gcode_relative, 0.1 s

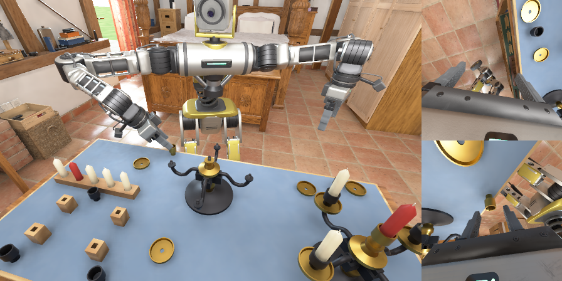R 313 -202 76, -18 54 -82, -95 -32 1, 50. L 370 340 166, 0 0 -100, 66 -75 0, 110. Base. Camera 889 -120 488, -80 10 -59, 12 99 1

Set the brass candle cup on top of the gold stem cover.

T1 G91 G1 X-0.5 Y2.1 Z-6.2
